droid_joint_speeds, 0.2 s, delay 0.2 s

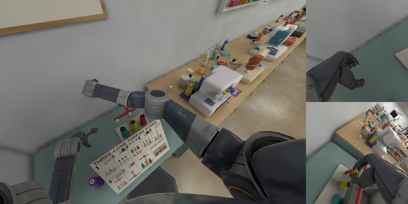R joints -33 78 -74 26 38 -105 118, 542 109 297, 0 0 -100, 47 -88 0, 19, tips 15 29 124, 24 62 125, 6 64 126, -10 42 56, -22 42 51. L joints -46 -25 54 117 0 -70 35, 370 351 187, 0 0 -100, -82 -57 0, 50, tips 15 -15 124, 21 -79 126, 4 -79 125, -12 -80 122, -27 -82 109. Torso joints 718. Base. Camera 109 -10 823, 61 -10 -78, -16 -99 0

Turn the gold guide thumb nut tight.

[0.00, 0.00, 0.00, -0.01, 0.00, 0.01, -0.01, 0.73, -0.001, -0.016, 0.001, 0.001, 0.013, -0.001, 0.000, 0.014, 0.001, 0.000, 0.000, 0.000, 0.000, 0.000, 0.000, 0.00, 0.00, 0.00, 0.00, 0.00, 0.00, 0.00, 0.48, 0.000, 0.000, 0.000, 0.000, 0.000, 0.000, 0.000, 0.000, 0.000, 0.000, 0.000, 0.000, 0.000, 0.000, 0.000, 0.000, 0.000, 0.000, 0.00]
